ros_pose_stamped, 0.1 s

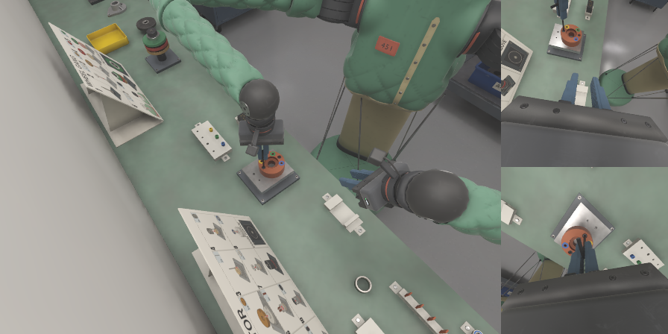R 620 -217 139, 3 2 -100, 49 -87 0, 4. L 622 20 208, -28 -65 -71, -91 40 0, 25. Base. Camera 1000 23 809, -42 -32 -85, -51 86 -7
right_pose: {position: {x: 0.6203, y: -0.2174, z: 0.1389}, orientation: {x: -0.967, y: -0.254, z: -0.015, w: 0.004}}
right_gripper: {position: 0.0044}
left_pose: {position: {x: 0.6219, y: 0.0202, z: 0.2083}, orientation: {x: 0.504, y: -0.774, z: 0.210, w: 0.320}}
left_gripper: {position: 0.0245}
base: {forward: 0.0000, left: 0.0000, turn_left: 0.000}

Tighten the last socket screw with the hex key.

right_pose: {position: {x: 0.6208, y: -0.2170, z: 0.1330}, orientation: {x: -0.978, y: -0.207, z: -0.015, w: 0.004}}
right_gripper: {position: 0.0000}
left_pose: {position: {x: 0.6220, y: 0.0203, z: 0.2083}, orientation: {x: 0.504, y: -0.774, z: 0.211, w: 0.320}}
